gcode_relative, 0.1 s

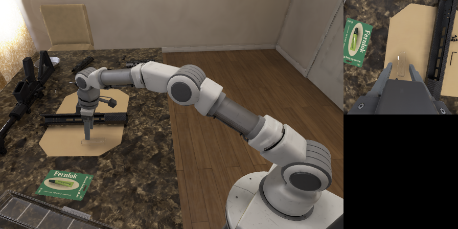R 703 217 984, 16 16 -97, 70 -71 0, 48. Camera 68 470 1594, 49 -58 -65, -77 -64 0

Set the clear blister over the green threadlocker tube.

G91 G1 X0.4 Y-0.5 Z-2.7
